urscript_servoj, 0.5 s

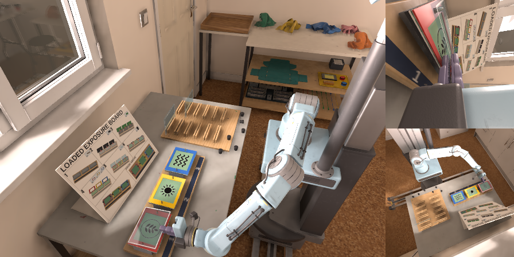R joints -85 86 -39 55 -79 58 27, 486 622 802, 99 1 -12, 12 0 99, 3. Torso joints 490. Base. Camera 238 1016 1665, 24 -72 -65, -95 -31 -1
servoj([-1.4779, 1.5039, -0.6810, 0.9530, -1.3814, 1.0141, 0.4795])
rq_move(244)
set_torso([0.490])
set_base([0.000, 0.000, 0.0000])

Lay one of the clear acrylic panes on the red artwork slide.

servoj([-1.4762, 1.5085, -0.6805, 0.9481, -1.3809, 1.0154, 0.4793])
rq_move(201)
